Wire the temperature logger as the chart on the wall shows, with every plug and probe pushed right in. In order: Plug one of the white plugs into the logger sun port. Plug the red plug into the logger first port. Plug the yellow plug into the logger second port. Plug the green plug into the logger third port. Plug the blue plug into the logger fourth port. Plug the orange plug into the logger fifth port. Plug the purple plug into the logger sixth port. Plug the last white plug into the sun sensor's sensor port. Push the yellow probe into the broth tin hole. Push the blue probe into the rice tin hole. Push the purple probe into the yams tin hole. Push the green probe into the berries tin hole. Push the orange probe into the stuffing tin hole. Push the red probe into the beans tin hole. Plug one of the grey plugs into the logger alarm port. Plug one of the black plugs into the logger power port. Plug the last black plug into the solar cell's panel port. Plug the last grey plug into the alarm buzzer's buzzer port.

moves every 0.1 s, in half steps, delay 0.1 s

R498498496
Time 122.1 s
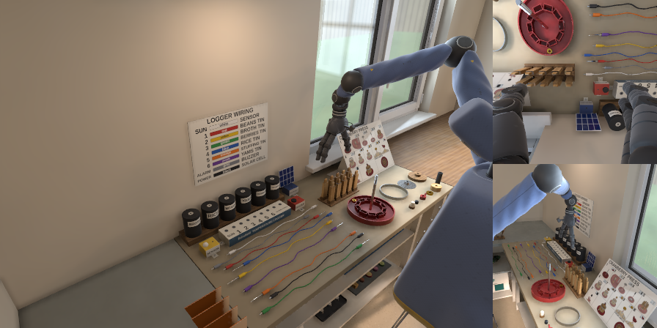C527 R599658579501600500417501445152t500408677i515590678m485590678e707547573

hold
hold
R501496497
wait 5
Rt500501500i500499500m500499500
Rt500509500i500491500m500491500
R498494496t500512500i500488500m500488500
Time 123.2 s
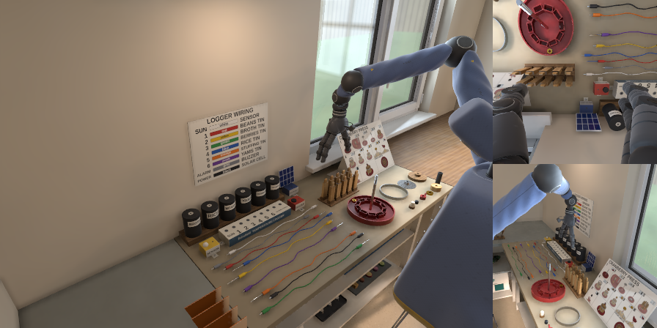C527 R599658579501600500417501445152t500411677i515587679m485587679e708547572

Rt500511499i500489499m500489499
Rt500508499i500490499m500490499
Rt500507500i500489500m500489500
Rt500506500i500488500m500488500
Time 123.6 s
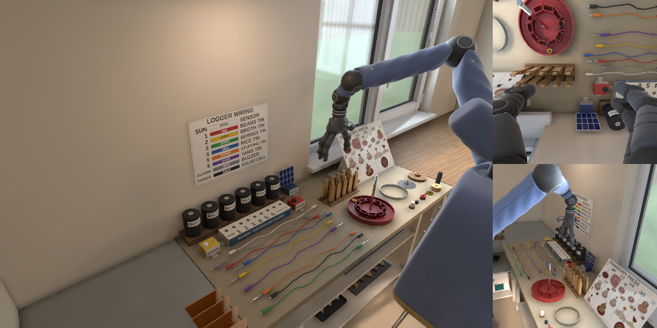C527 R599657579501600500417501445125t500424677i515572678m485572678e707547572

Rt500506500i500488500m500488500
Rt500507500i500488500m500488500
R500496496t500508500i500488500m500488500
R499496494t500508500i500488500m500488500
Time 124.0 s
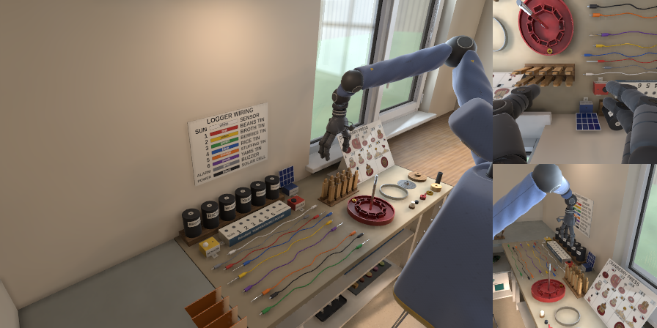C527 R599657579501600500417501445102t500432677i515558678m485558678e708547572

R499496494t500509500i500488499m500488499
Rt500509500i500488493m500488493
Rt500510500i500488488m500488488
Rt500510500i500487484m500487484
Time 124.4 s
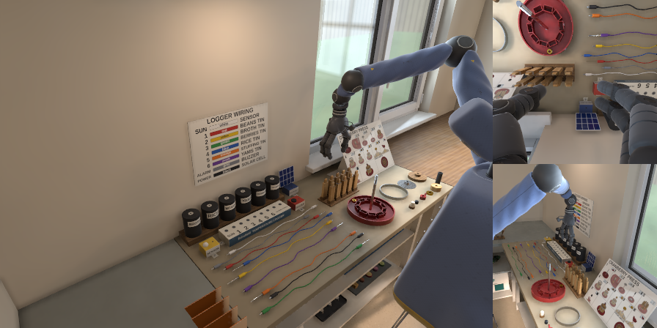C527 R599657579501600500417501445075t500443677i515541672m485541672e708547572

Rt500510498i500489488m500489488
Rt500512491i500490494m500490494
Rt500512486i500491498m500491498
R499494498t500512485i500495500m500495500
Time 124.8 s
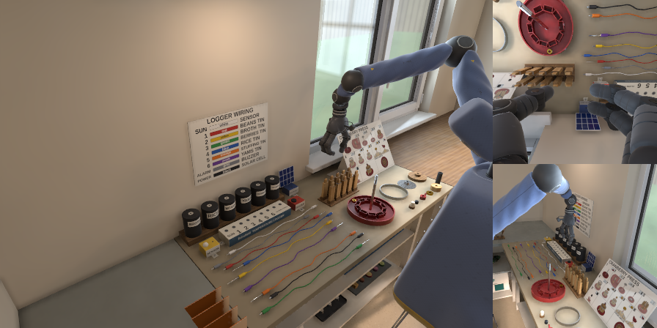C527 R599657579501600500417501445047t500458669i515528660m485528660e708547572

R499488498t500511490i500495500m500495500e499494503
R500482496t500508495i500495500m500495500e499486503
R500474496t500506499i500496500m500496500e499480503
R500468496t500505500e500474504
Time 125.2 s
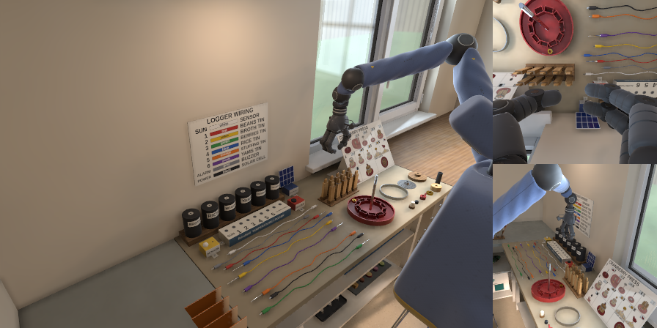C527 R599654579501600500417501445030t500470659i515522660m485522660e708543572

R498460496t500506500e500466504
R498456496t500504499i500499499m500499499e499462503
R499450498t500501500i500499500m500499500e500460500
R499448498t500501499i500498499m500498499e500460500
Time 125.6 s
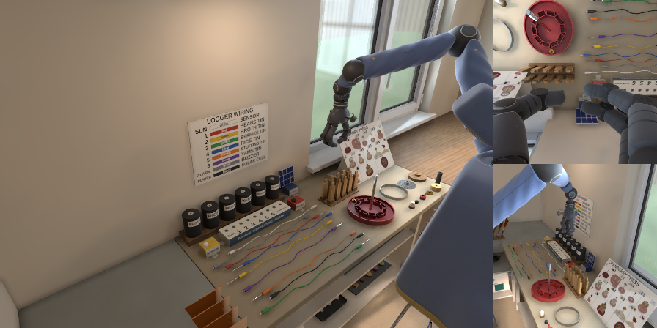C527 R599644579501600500417501445024t500475658i515521660m485521660e708534572

R500450496t500505498i500496499m500496499e501462502
R500456496t500509496i500493497m500493497e499464503
R499458498t500501501i500502501m500502501e499464503
R499460498e498466505
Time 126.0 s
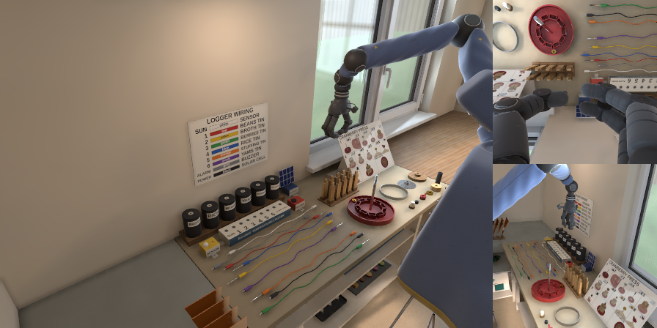C527 R599635579501600500417501445013t500481656i515517658m485517658e708526571

R500458496i500505502m500505502e500464504
R500456496e499462503
R500458496e499462503
R498456496e499462503
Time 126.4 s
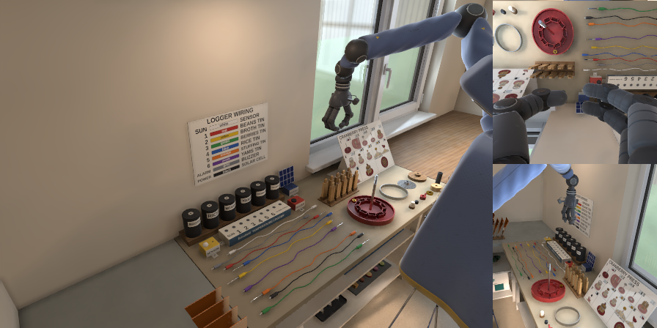C527 R599626579501600500417501445022t500477659i515521660m485521660e708517571

R498456496e500464504
R498458496e500464504
R501460497e500464504
R501456497e499462503
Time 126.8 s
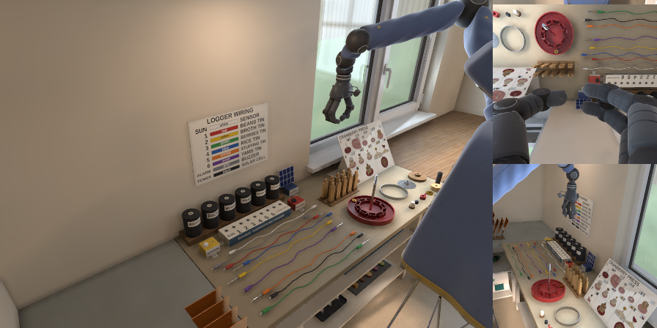C527 R599617579501600500417501445022t500477659i515521660m485521660e708508571

R500456496e499462503
R498456496e498464505
R498456496e500462504
R498456496e499462503
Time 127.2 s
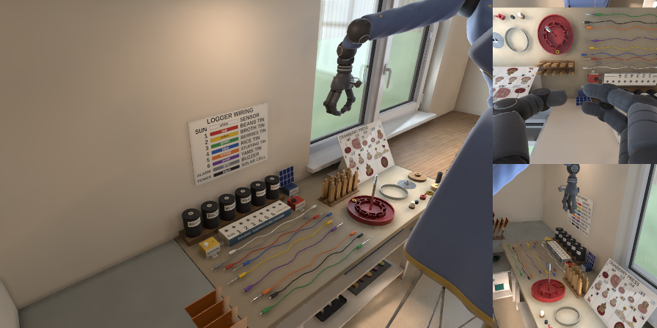C527 R599608579501600500417501445022t500477659i515521660m485521660e708499571

R500458496e499464503
R500460496e500466504
R500456496e500464504
R498458496e498462505
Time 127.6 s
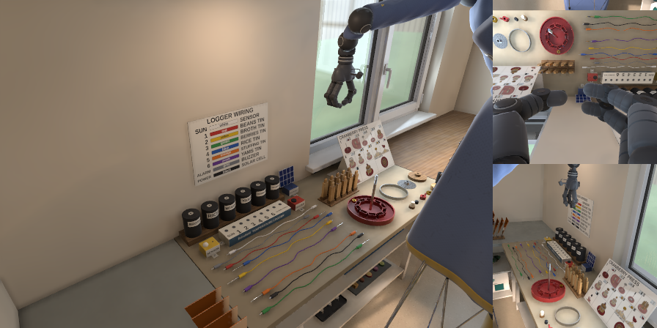C527 R599599579501600500417501445022t500477659i515521660m485521660e708490571

R498454496e499460503
R500454496e499462503
R500456496e499462503
R500456496e499462503
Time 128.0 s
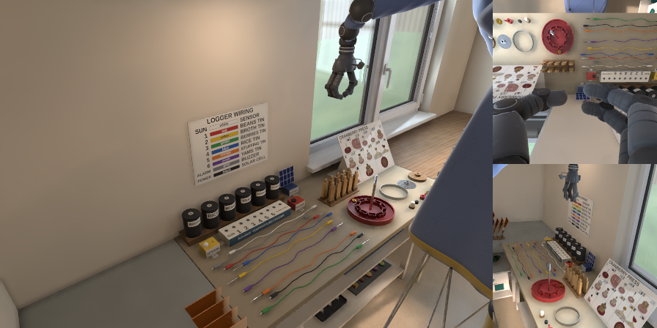C527 R599590579501600500417501445022t500477659i515521660m485521660e708481571

R498458496e500464504
R498458496e498464505
R498454496e500462504
R500456496e499462503
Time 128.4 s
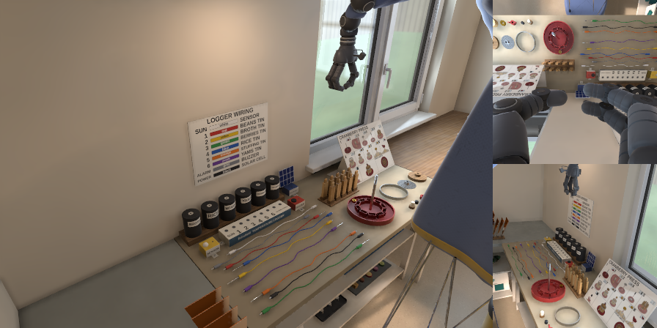C527 R599581579501600500417501445022t500477659i515521660m485521660e708472572

R500458496e500464504
R500460496e498464505
R498464496e499464507
R498472496e497472508
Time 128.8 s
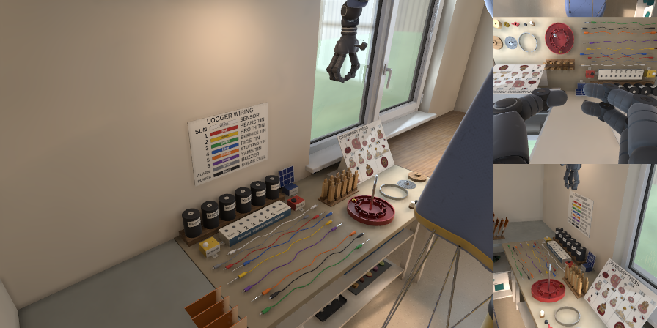C527 R599573579501600500417501445022t500477659i515521660m485521660e708463572

R500480496e498484505
R500488496e501494502
Re501500502
hold
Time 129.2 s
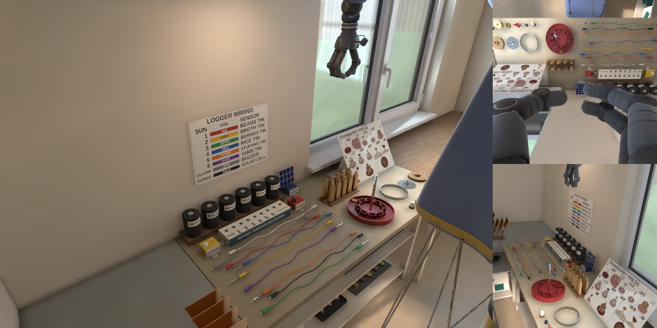C527 R599571579501600500417501445022t500477659i515521660m485521660e708460572

hold
hold
B499503500
B495511499
B490522498
